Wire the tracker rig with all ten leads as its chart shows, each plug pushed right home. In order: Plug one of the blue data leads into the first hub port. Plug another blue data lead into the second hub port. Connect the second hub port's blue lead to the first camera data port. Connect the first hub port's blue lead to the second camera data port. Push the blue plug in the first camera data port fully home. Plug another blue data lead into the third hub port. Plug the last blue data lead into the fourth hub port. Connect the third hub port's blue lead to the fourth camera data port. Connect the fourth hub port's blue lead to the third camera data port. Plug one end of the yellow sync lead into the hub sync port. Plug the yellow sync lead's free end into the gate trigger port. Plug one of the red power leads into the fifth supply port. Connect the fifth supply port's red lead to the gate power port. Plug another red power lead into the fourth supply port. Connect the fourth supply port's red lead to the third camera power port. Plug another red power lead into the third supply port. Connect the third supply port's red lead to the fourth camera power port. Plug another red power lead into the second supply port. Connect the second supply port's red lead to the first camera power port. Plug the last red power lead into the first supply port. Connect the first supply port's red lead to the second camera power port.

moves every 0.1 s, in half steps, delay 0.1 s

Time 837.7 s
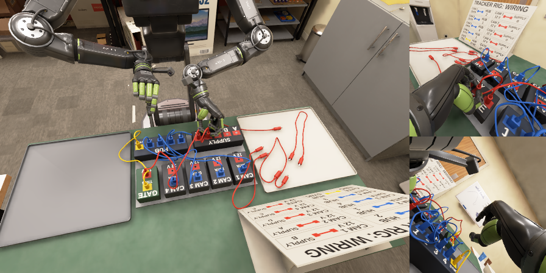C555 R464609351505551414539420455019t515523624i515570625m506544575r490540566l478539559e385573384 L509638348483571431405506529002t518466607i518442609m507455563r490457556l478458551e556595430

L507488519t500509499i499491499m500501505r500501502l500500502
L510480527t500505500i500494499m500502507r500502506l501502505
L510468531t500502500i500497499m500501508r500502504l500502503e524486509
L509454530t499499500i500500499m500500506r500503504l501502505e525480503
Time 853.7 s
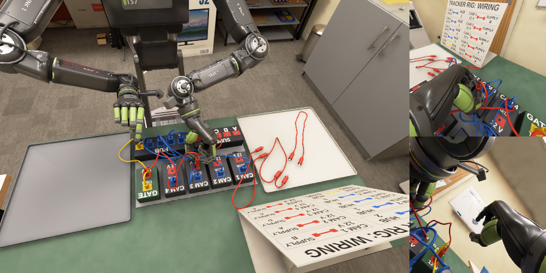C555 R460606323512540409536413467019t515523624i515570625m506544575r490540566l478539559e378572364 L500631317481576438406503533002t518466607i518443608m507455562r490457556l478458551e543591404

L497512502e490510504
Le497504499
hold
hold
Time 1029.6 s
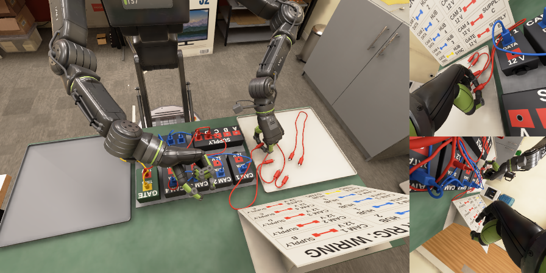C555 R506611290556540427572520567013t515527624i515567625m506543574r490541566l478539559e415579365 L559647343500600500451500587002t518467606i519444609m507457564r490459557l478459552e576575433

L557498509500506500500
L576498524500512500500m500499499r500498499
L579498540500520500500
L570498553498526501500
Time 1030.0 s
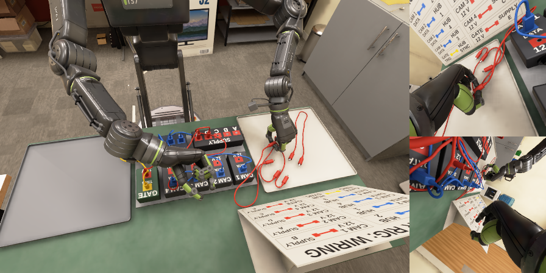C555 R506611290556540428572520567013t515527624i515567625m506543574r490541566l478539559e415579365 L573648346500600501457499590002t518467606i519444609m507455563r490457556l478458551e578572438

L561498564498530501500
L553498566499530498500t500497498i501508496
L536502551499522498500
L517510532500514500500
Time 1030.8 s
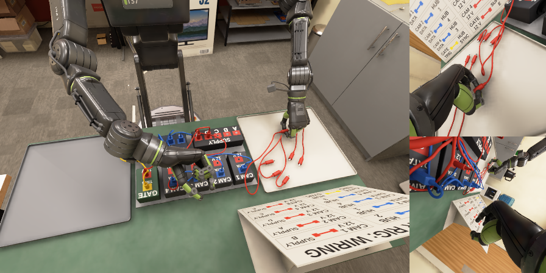C555 R506611290556540428572520567013t515527624i515567625m506543574r490541566l478539559e415579365 L588652363500600499483501599002t518466606i518444609m507455562r490457556l478458551e583563453

L497506502
hold
hold
Lt500498499i501506498
Lt500499500i500502500
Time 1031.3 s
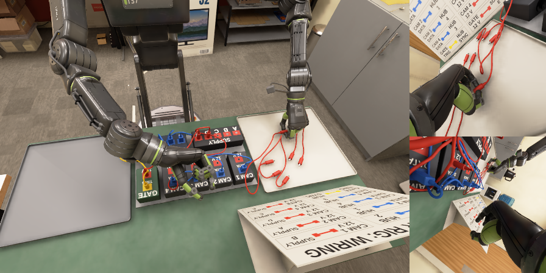C555 R506611290556540427572520567013t515527624i515567625m506543574r490541566l478539559e415579365 L588653363500600499483501599002t518466606i518444609m507455562r490457556l478458551e583564453

Lt500501500i500499500
Lt500504500i500497500
Lt500506499i499493499m500500501
Lt499512500i498485499m500501505r500501502l500500503
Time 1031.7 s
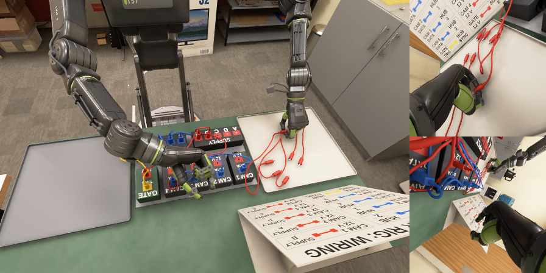C555 R506611290556540427572520567013t515527624i515567625m506543574r490541566l478539559e415579365 L588653364500600499483501599005t518469606i518443609m507455562r490457556l478458551e583564453

Lt499509500i498484499m500501506r500502506l501502505
Lt499502500i498487498m500500506r500502504l501503505
Lt500497500i499493499m500500506r500502506l501502504
L498494501i500501500m500500505r500501505l500500502
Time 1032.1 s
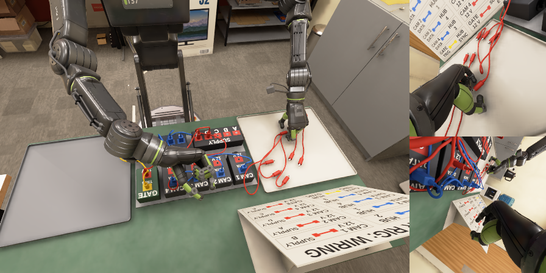C555 R506611290556540427572520567013t515527624i515567625m506543574r490541566l478539559e415579365 L588653363500600500483500599021t517477606i517426607m507456569r490459561l479460556e583564452

L498488501i500505501m500501504l500500502
L498474501i501506501l500500502
L497464502r500500501
L497456502
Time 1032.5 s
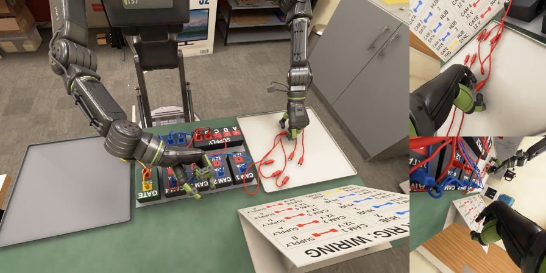C555 R506611290556540428572520567013t515527624i515567625m506543574r490541566l478539559e415579365 L588651363500600500483500598017t517475606i517430607m507457574r490460565l479460558e584563453

L497454502
L498460501
L497472502
hold
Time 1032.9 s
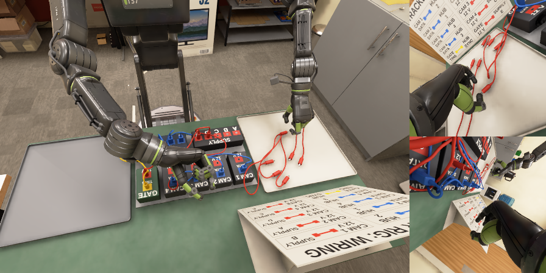C555 R506611290556540427572520567013t515527624i515567625m506543574r490541566l478539559e415579365 L588642363500600499483501599016t517475606i517431608m507457574r490460566l479460559e584560456

L497494499
hold
hold
L497494502501500494500t500501500
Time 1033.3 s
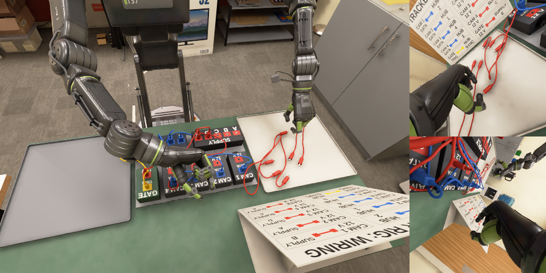C555 R506611290556540428572520567013t515527624i515567625m506543574r490541566l478539559e415579365 L588641363500600500483500599016t517475606i517431608m507457574r490460566l479460559e584559456

L496492500503500489500t500499499i500503499m500500499r500500499
L494488499503498482500t500498500i500502500m499500501r500500501
L494484499505496474500i500502500m499500500r499500500e500500488
L494482499507496470500t500500501i500499501m500500501r500500501e499500484
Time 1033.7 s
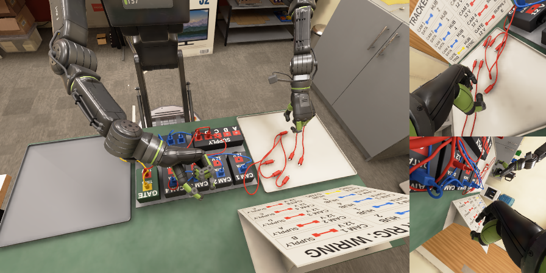C555 R506611290556540428572520567013t515527624i515567625m506543574r490541566l478539559e415579365 L588639363510599502482500598014t517474606i517433607m506457574r490460566l479460559e585559456

L495482496506496468500t500499500i500500501
L493484497504496469500
L494484499505496471500
L497486499505496478500i500500499
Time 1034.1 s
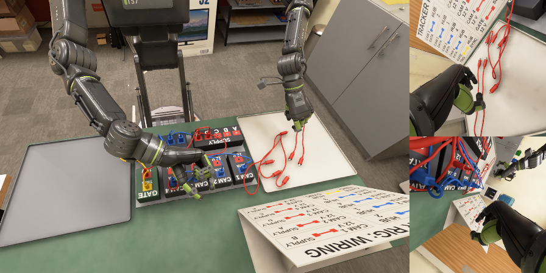C555 R506611290556540427572520567013t515527624i515567625m506543574r490541566l478539559e415579365 L588636363533594507479500598013t517473606i517433608m506457574r490460566l479460559e584561452

L496490498503498486500t500501500
hold
L498496501501500497500
hold
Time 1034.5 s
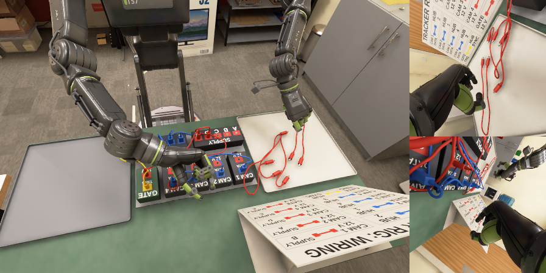C555 R506611290556540427572520567013t515527624i515567625m506543574r490541566l478539559e415579365 L588634362541591509478500597013t517473606i517433607m506457574r490460566l479460559e584561450

hold
L497504502501500494500
L495510503503500489500
L492520503505500481500
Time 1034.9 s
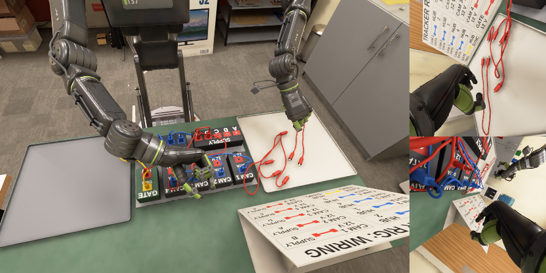C555 R506611290556540427572520567013t515527624i515567625m506543574r490541566l478539559e415579365 L588635362543590510477500597014t517473606i517433607m506457574r490460566l479460559e584562450

L491528501506500475500
L492534503507500470500
L492534503506500468500
L489534502506500468500
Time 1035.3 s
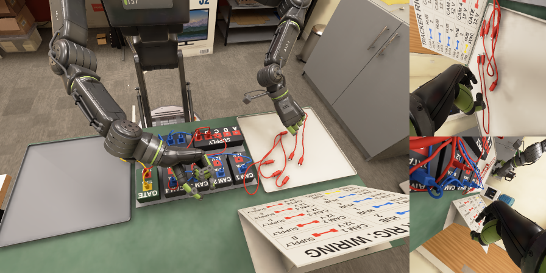C555 R506611290556540427572520567013t515527624i515567625m506543574r490541566l478539559e415579365 L588641362558581514477500597014t517473606i517433607m506457574r490460566l479460559e581568444

L491532501505500471500
L494530501505500478500
L497524502503500486500
L497518502e491510485
